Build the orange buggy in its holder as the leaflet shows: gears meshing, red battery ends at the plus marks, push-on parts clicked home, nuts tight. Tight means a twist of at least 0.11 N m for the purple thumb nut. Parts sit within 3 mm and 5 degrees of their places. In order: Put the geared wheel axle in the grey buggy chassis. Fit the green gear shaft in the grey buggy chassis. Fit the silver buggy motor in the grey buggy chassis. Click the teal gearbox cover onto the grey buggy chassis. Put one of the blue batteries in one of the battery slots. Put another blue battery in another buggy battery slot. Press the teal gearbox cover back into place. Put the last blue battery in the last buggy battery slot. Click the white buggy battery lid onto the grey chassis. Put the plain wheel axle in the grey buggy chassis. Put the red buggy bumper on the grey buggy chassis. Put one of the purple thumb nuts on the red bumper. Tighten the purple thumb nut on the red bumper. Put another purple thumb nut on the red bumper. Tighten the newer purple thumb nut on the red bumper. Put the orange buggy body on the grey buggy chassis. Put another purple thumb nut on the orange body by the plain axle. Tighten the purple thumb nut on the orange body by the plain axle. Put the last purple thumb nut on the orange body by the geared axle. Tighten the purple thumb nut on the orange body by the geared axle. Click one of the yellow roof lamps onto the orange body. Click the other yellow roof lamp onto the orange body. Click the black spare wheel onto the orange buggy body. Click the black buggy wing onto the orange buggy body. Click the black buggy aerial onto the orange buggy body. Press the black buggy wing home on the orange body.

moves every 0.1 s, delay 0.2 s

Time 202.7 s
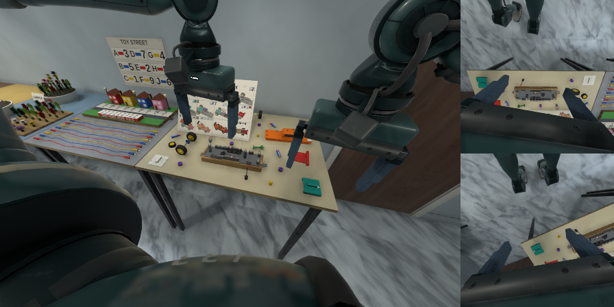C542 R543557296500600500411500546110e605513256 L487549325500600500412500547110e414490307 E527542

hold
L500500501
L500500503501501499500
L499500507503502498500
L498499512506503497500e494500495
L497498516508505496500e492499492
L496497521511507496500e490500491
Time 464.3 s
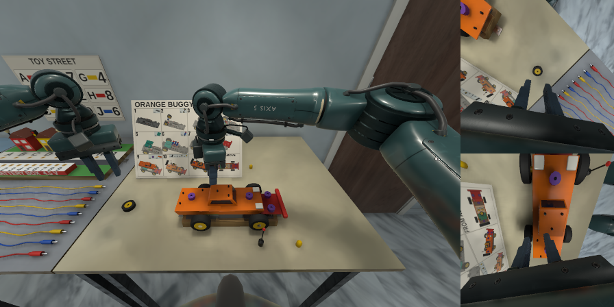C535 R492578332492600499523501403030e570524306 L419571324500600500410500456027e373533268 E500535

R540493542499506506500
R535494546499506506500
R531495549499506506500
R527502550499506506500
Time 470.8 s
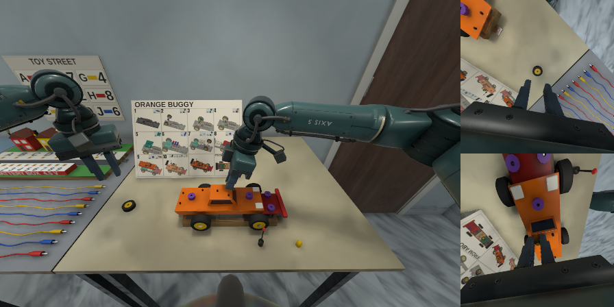C535 R499581326470596500501500400013e586530303 L419571325500600500410500456027e373533268 E500535

hold
R500505500
R500502500500500500500
R500501500
R500501500500500500510
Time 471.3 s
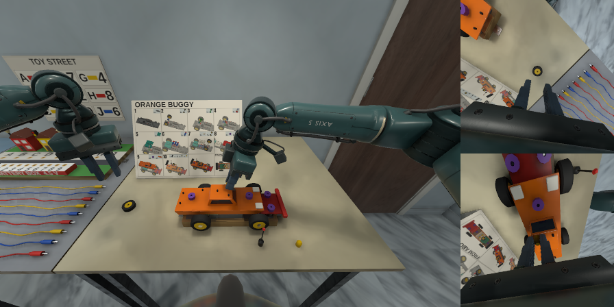C535 R499581326470595500501500400013e586530303 L419571324500600500410500456027e373533268 E500535

R500500500500500500506
hold
hold
R500500500
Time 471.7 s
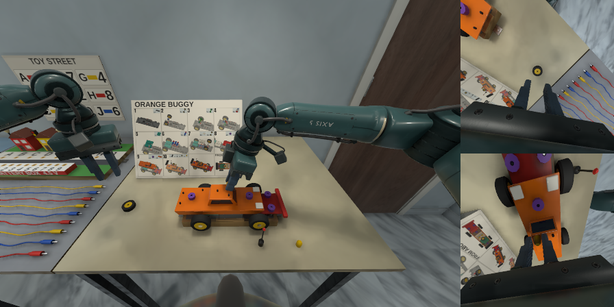C535 R499582326470595500501500400019e587530303 L419571324500600500410500456027e373533268 E500535

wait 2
R504491499500500499500
R510484497500498499500
R526488487502493496500
R541500477504487492500
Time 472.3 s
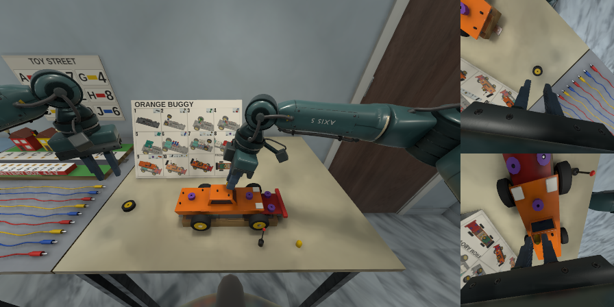C535 R502577324471596500503500400019e588528302 L419571324500600500410500456027e373533268 E500535

R550511470504483490500
R553519467503481489510
R554524466503480489500
R553526467502480489500
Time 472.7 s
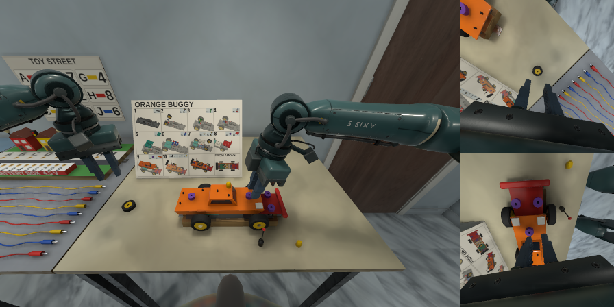C535 R523583311485599500528504404027e602528294 L419571324500600500410500456027e373533268 E500535

R548528469501482490500e529508474
R542529473500484491500
R528525482500489494500
R515520491500494496500
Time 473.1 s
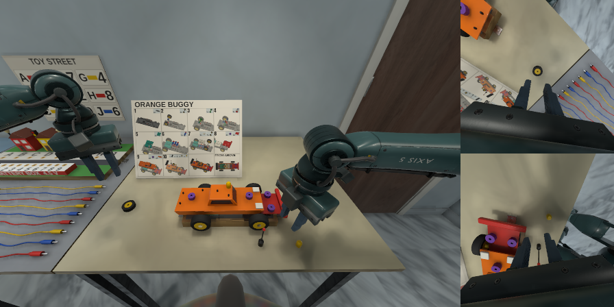C535 R541593300497600500550501413029e615532282 L419571324500600500410500456027e373533268 E500535

R505512496
hold
hold
hold
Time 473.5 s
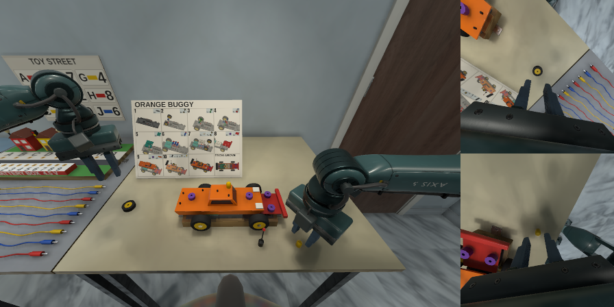C535 R544598297501600500554500416029e617535281 L419571324500600500410500456027e373533268 E500535

R501506500
R501513500
R501518499500501501500
R500518499
R500515499
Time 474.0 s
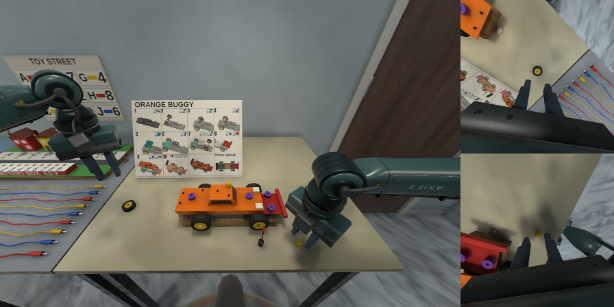C535 R545603297500600500554500416029e617537281 L419571324500600500410500456027e373533268 E500535

R500511500
R500506501
hold
hold
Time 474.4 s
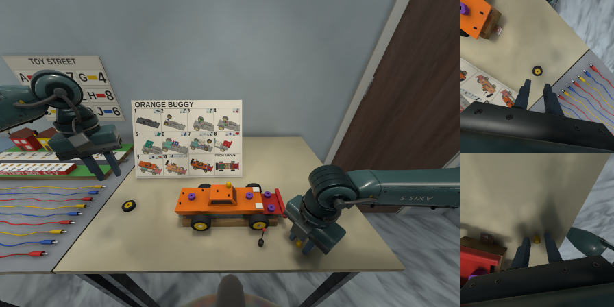C535 R545608297500600500554500416029e617540281 L419571324500600500410500456027e373533268 E500535

R500500500500500500478
hold
hold
hold
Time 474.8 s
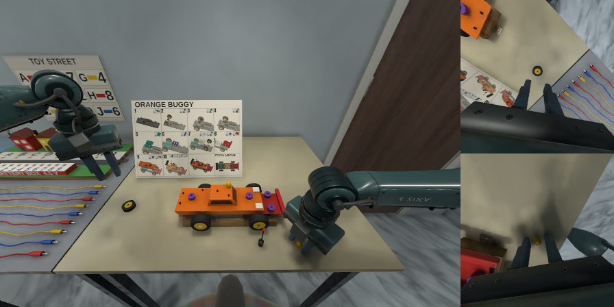C535 R545608297500600500554500416020e617540281 L419571324500600500410500456027e373533268 E500535

hold
hold
R499491500
R496480501
R484469506
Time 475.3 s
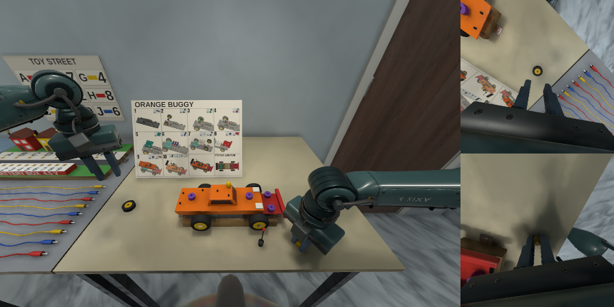C535 R545607297500600500554500416013e617539281 L419571324500600500410500456027e373533268 E500535

R470465512e475479525
R458465518500501499500e461476534
R451468521e453478535
R447472523500501500500e450482532
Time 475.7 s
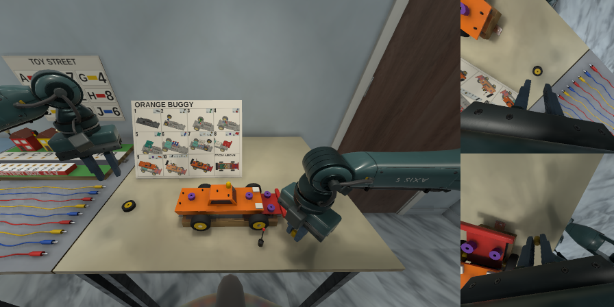C535 R533592302501600500553500415013e607531290 L419571324500600500410500456027e373533268 E500535

R446474523500501501500e447485527
R446476523500502501500e448485521
R449479522e449488516
R462488517500501500500
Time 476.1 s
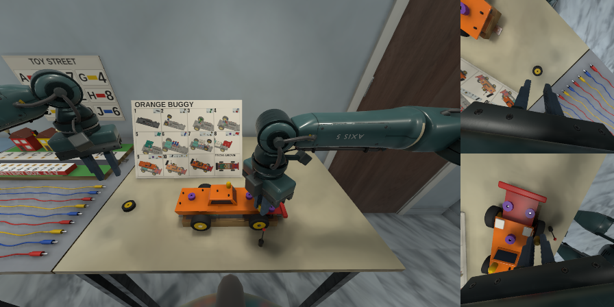C535 R513582311501600499552499415013e584524302 L419571324500600500410500456027e373533268 E500535

R476497511
R490501505
hold
hold
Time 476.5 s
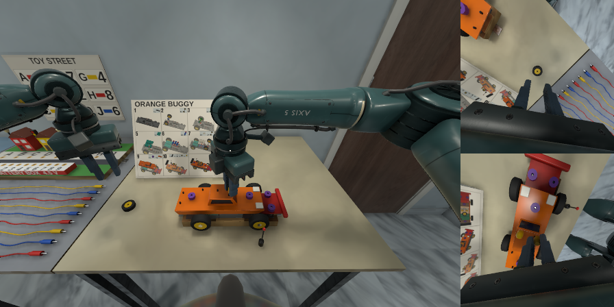C535 R499578317501600499551499414013e572522305 L419570324500600500410500456027e373533268 E500535

hold
hold
R500503501
R500507502
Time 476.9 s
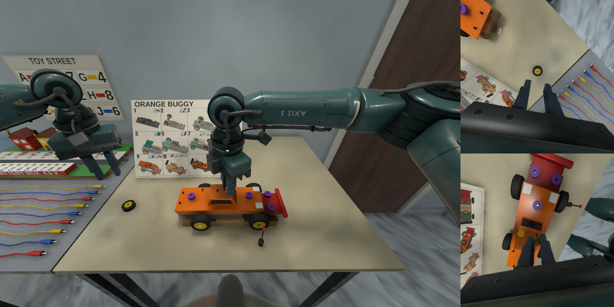C535 R499578317501600499551499414013e572522305 L419570324500600500410500456027e373533268 E500535

R500509501
R500509500500500501500
R500509500
R501508501
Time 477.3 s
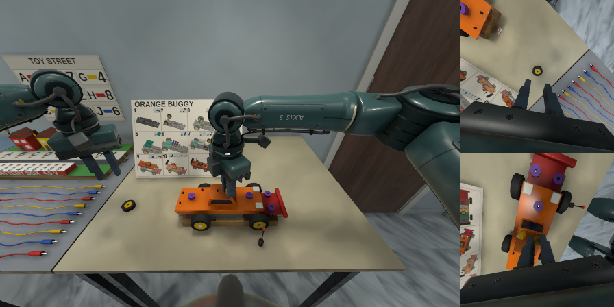C535 R499581318500600499551499414013e572524306 L419570324500600500410500456027e373533268 E500535

R500507501
R500508501
hold
R501508501
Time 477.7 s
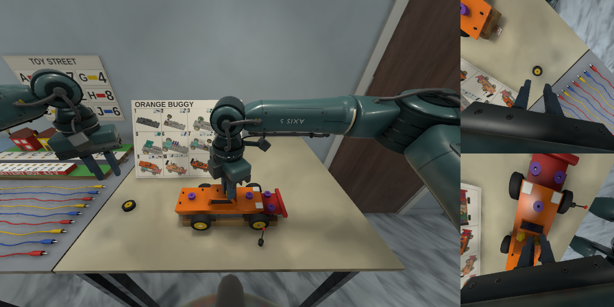C535 R499582318500600499551500414013e572525306 L419570325500600500410500456027e373533268 E500535

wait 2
R500504501
R500501500500500500500
R500500500
R500500500500500500510
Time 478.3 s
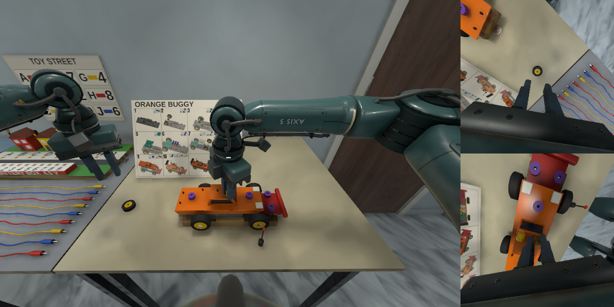C535 R499582318500600500551500414013e573524306 L419570324500600500410500456027e373533268 E500535

R500500500500500500506
hold
hold
hold
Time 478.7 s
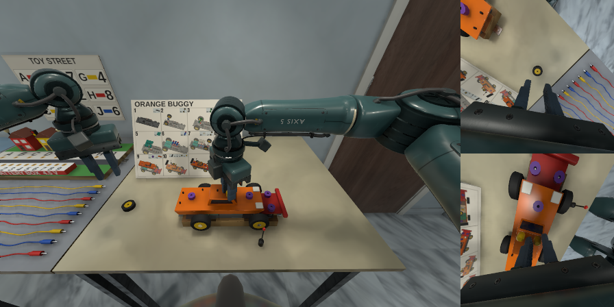C535 R499582318500600500551500414019e573524306 L419570324500600500410500456027e373533268 E500535

hold
R500491500 L499513502500499500526
R504483501 L497528504500497500500
R520481507 L495545506500496500500
R538485513 L495553507500495500500
R551492518 L496548506500495500500
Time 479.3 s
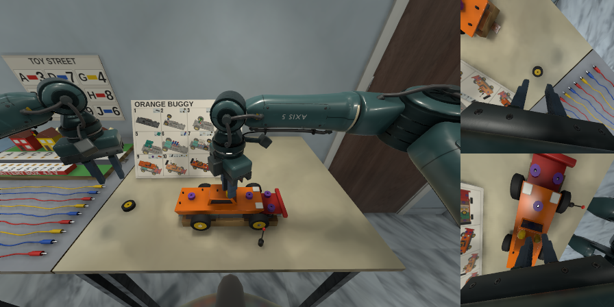C535 R502577319500600500551500414019e576522305 L418581326500600500412500453047e373536267 E500535

R556498520500499500506 L496535505500496500500
R557503520 L497519502
R558504520
R558504520 L500500500501500500500
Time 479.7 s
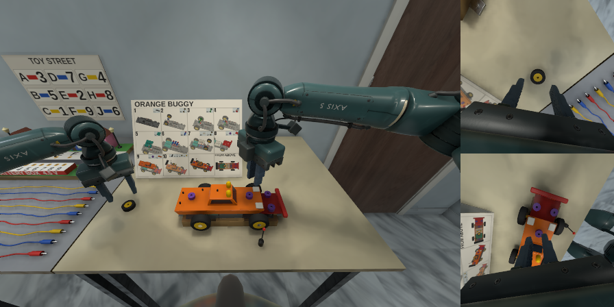C535 R525575327499600500551500414025e594524297 L417597328500600499414500448053e373541268 E500535

R558504520
R557505519
R555504519501500499500e523504480
R544503516
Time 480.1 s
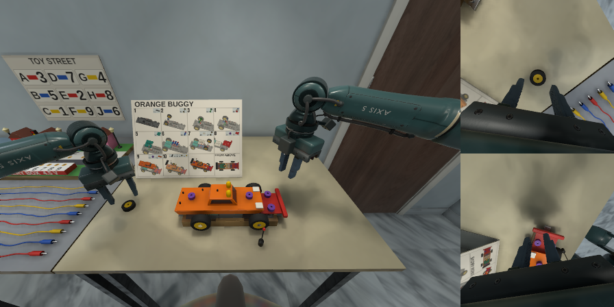C535 R550577335499600499551500414025e608529288 L417597328500600500414500448053e372541267 E500535

R530501511 L500500500
R516502505
hold
R500500500
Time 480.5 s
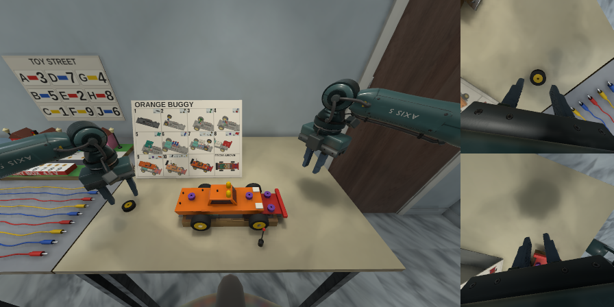C535 R564578340500600500551500414025e613530283 L417597328500600500414500448053e372541267 E500535

hold
hold
hold
L500506499
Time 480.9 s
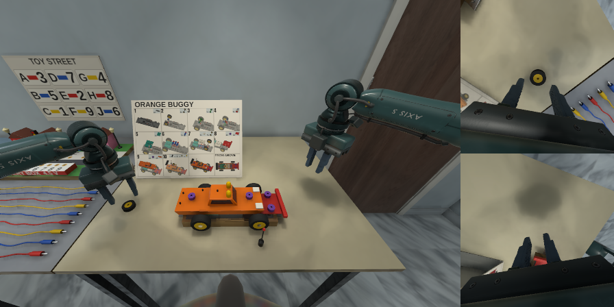C535 R564578340500600500551500414025e613530283 L417597328500600500414500448053e372541267 E500535

L501513498
L500518498
L500518498
L500515499
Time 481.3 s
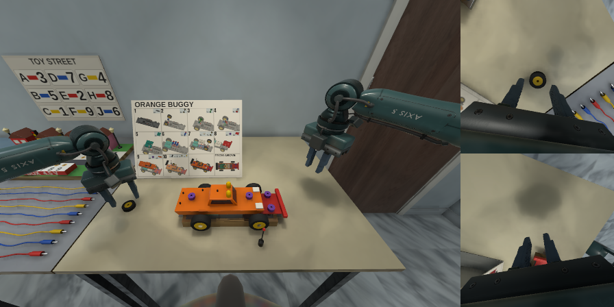C535 R564578340500600500551500414025e613530283 L417602328500600500414500449053e372542267 E500535

L500511500
L500506500
hold
hold
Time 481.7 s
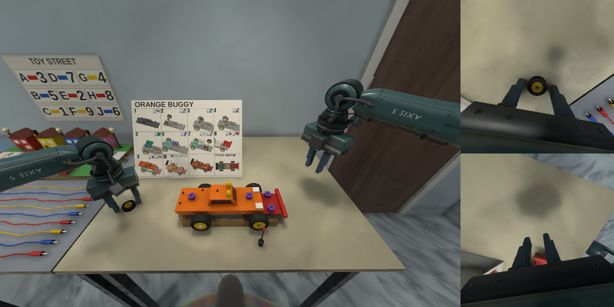C535 R564578340500600500551500414025e613530283 L417607327500600500414500448053e372544267 E500535

L500500500500500500475
hold
hold
hold
hold
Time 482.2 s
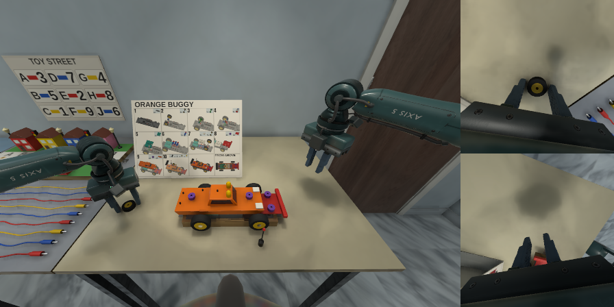C535 R564578340500600500551500414025e613530283 L417607327500600500414500448038e372544267 E500535

hold
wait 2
L501491500e500494501
L504481500500499500500
L517473499500495500500
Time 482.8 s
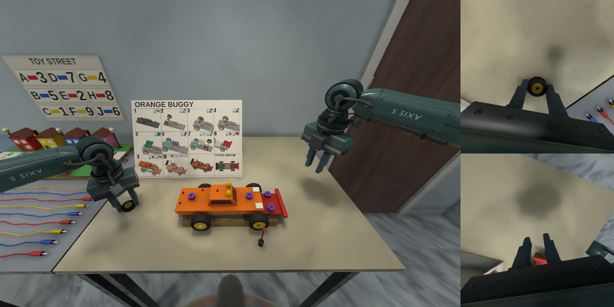C535 R564578340500600500551500414025e613530283 L417606327500600500414500448036e373543267 E500535

L532470498499490500500
L545470497500487500500
L553475496500484500500
L557479495500483500500e526486534
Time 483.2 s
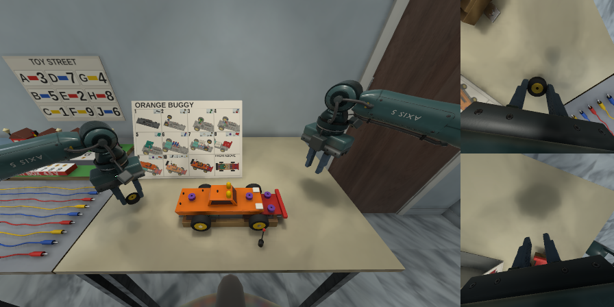C535 R564579340500600500551500414025e613530283 L429594326500600500422500438036e376540273 E500535

L558482496499482500500
L559482495500482500500
L559483495500482500500
L559483496500482499500
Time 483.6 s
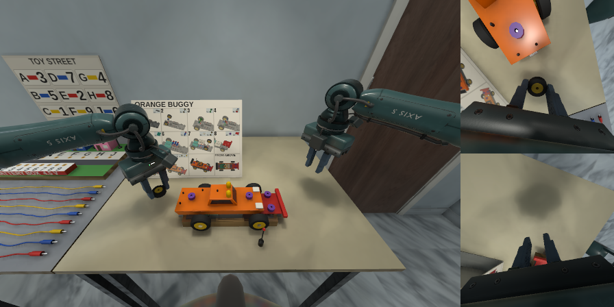C535 R564578340500600500551500414025e613530283 L454585324499600500440499420036e389534288 E500535

L559483496500482499500e545484528
L557485495500483500500
R500500500 L553488496500484500500
L540495497501488499500
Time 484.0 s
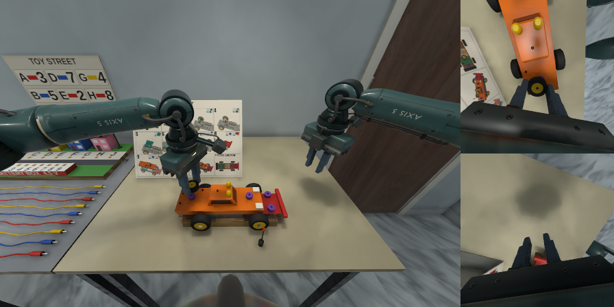C535 R564578340500600500551500414025e613530283 L479578322499600500463499407036e408528301 E500535

L524501498501493499500
L510502499500497499500
L503501500
hold
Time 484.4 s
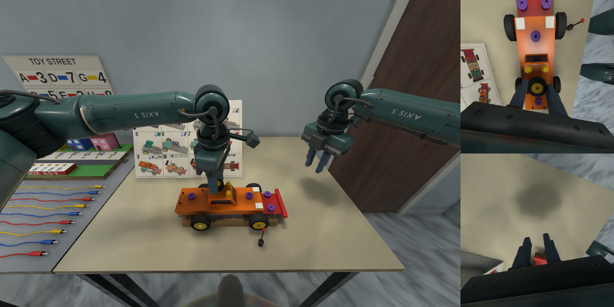C535 R564578340500600500551500414025e613530283 L491577321500600500475500403036e418526305 E500535

hold
L499503500
L498507500
L498509500
L498509500
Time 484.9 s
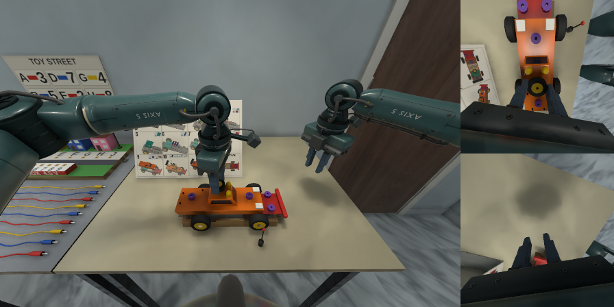C535 R564578340500600500551500414025e613530284 L491578321500600500475500403036e418527305 E500535

L499509500
L500509500
L500508500
L500509500
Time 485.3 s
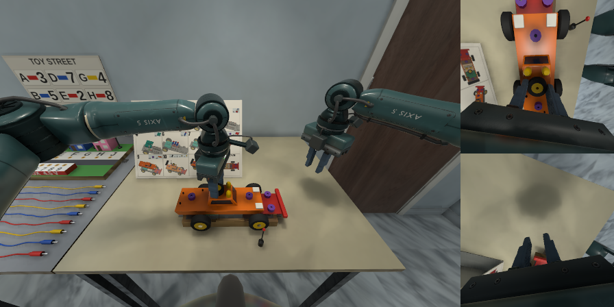C535 R564578340500600500551500414025e613530284 L490581321500600500475500403036e417528305 E500535

hold
hold
L500505500
L500502500
L500501500500500500500
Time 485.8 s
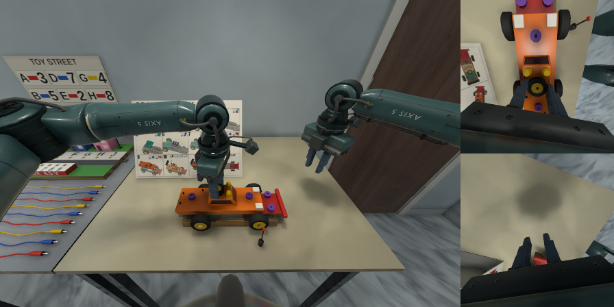C535 R564578340500600500551500414025e613530284 L490581322500600500475500403036e417529305 E500535

L500501500500500500510
L500501500500500500508
hold
hold
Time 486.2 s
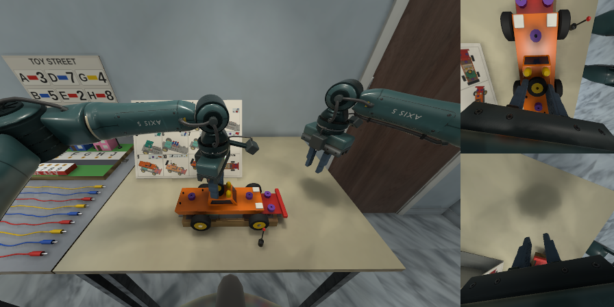C535 R564578340500600500551500414025e613530283 L490582321500600500475500403044e417529305 E500535

L500499500
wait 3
R500498492 L498491499
R500496481 L493484498
R501492467 L474485494
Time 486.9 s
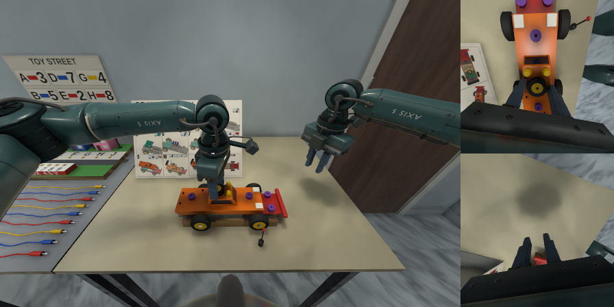C535 R564578338500600500551500414025e614530283 L490580321500600500475500403044e417528304 E500535

R501489456 L454491490500499500500
R500488451 L442495488e449500472
R500488452 L439498487500500500509e447501465
R500491462 L438500486499500501500
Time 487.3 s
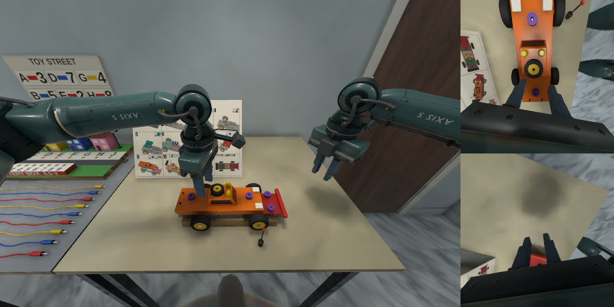C535 R564574324500600501551501414025e621530273 L477576318501600501476501403044e401527297 E500535

R500494474 L438501486
R500497487 L439502487
L443504488
R500500500 L458507492
